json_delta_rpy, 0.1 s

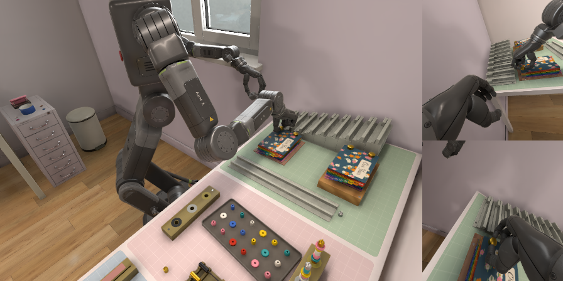R 452 -176 39, 4 2 -100, 93 36 5, 7, tips 17 32 106, 18 62 108, 7 45 63, -10 43 56, -22 42 51. L 432 55 112, -6 -37 -93, -80 58 -18, 31, tips 15 -24 124, 21 -70 125, 4 -69 125, -12 -70 122, -28 -72 109. Base. Camera -50 -902 644, 20 77 -60, 95 -30 -7

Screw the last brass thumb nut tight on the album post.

{"right": {"position": {"x": -0.5, "y": -0.3, "z": 0.2}, "rotation": {"roll": 0.0, "pitch": 0.1, "yaw": -12.1}, "grip": 0.00}, "left": {"position": {"x": -0.4, "y": -0.1, "z": 0.2}}}
